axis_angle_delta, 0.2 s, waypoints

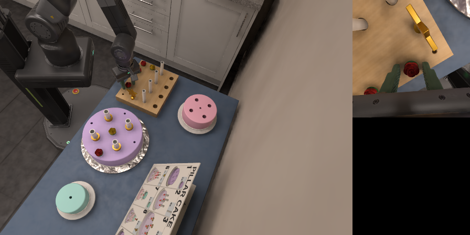R 347 -143 52, 0 0 -100, -86 -51 0, 40. Base. Camera 427 -753 869, 14 46 -88, 99 -9 11

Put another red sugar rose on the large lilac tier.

gripper: 2.2
base: 0.0 0.0 0.0
